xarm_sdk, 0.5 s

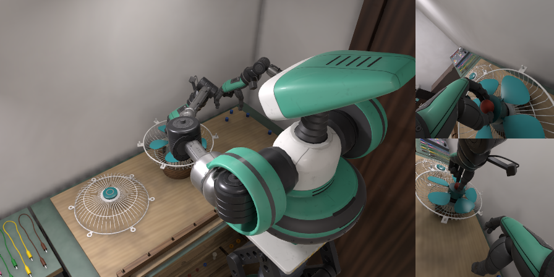R 526 -243 233, 0 1 -100, 77 64 1, 76, tips 15 1 124, 24 92 125, 6 92 125, -10 40 66, -21 39 60. L 546 -3 203, 0 0 -100, -31 -95 -1, 27, tips 16 -25 124, 23 -67 126, 6 -68 125, -10 -40 66, -22 -39 59. Base. Camera -349 637 1159, 56 -49 -67, -64 -77 4
right.set_servo_cartesian([526.4, -243.5, 233.3, 179.5, -0.5, 129.6])
right.set_gripper_position(675)
right.move_thumb(14.6, 1.0, 124.3)
right.move_index(24.2, 92.4, 125.3)
right.move_middle(6.3, 92.0, 125.3)
right.move_ring(-9.7, 40.4, 66.1)
right.move_little(-21.4, 39.2, 59.6)
left.set_servo_cartesian([545.5, -3.1, 202.8, -179.7, -0.2, -17.9])
left.set_gripper_position(243)
left.move_thumb(15.6, -25.0, 124.4)
left.move_index(23.4, -66.7, 125.6)
left.move_middle(6.5, -68.0, 125.5)
left.move_ring(-9.7, -40.0, 65.8)
left.move_little(-21.6, -39.2, 59.4)
base.move(0.0, 0.0, 0.0)

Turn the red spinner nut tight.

right.set_servo_cartesian([526.4, -242.9, 233.3, 179.6, -0.5, 129.6])
right.set_gripper_position(681)
right.move_thumb(14.6, 0.3, 124.3)
right.move_index(24.2, 92.6, 125.2)
right.move_middle(6.3, 92.2, 125.3)
right.move_ring(-9.7, 40.5, 66.2)
right.move_little(-21.1, 39.2, 59.1)
left.set_servo_cartesian([544.4, -3.0, 201.1, -180.3, 0.1, -75.9])
left.set_gripper_position(75)
left.move_thumb(18.7, -59.1, 110.5)
left.move_index(21.5, -48.9, 119.3)
left.move_middle(5.4, -51.1, 118.2)
left.move_ring(-9.7, -40.0, 62.8)
left.move_little(-20.6, -39.3, 56.4)
base.move(0.0, -0.1, 0.0)
